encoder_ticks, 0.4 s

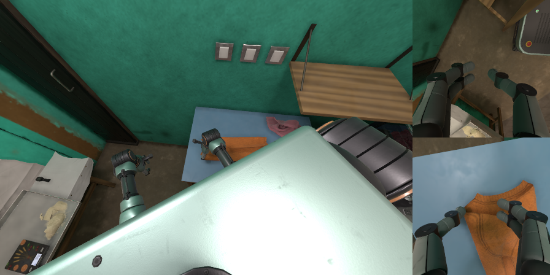R joints -8 -7 91 -2 -74 40, 409 -174 59, 17 8 -98, 74 -67 7, 53, tips 0 -35 145, 12 35 147, -12 34 147. L joints 6 -8 79 -2 -76 0, 476 163 70, 14 -9 -99, -99 1 -14, 21, tips 0 20 145, 12 -19 147, -12 -19 147. Torso joints 926. Base. Head -28 62. Camera 110 -30 868, 41 -22 -88, -47 -88 0
1962,1965,3083,2021,1210,2507,53,0,-35,145,12,35,147,-12,34,147,2112,1962,2942,2020,1182,2046,21,0,20,145,12,-19,147,-12,-19,147,926,0,0,2048,1731,2754

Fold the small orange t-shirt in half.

1984,1971,3063,2005,1192,2708,53,0,-36,145,12,35,147,-12,35,146,2112,1962,2942,2020,1182,2046,21,0,20,146,12,-19,147,-12,-18,147,926,0,0,2048,1733,2754
